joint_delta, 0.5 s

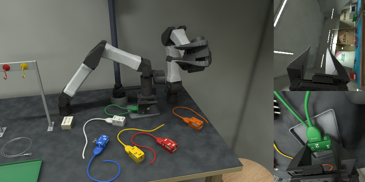R joints 80 39 75 63 90 -1, 131 97 21, 1 6 -100, -99 15 0, 60. L joints -8 -16 133 -69 42 102, 383 190 412, 60 -67 45, 56 -5 -83, 50. Camera 1129 -90 704, -86 15 -49, 18 98 -1

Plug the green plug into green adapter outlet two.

R500500501500500500515
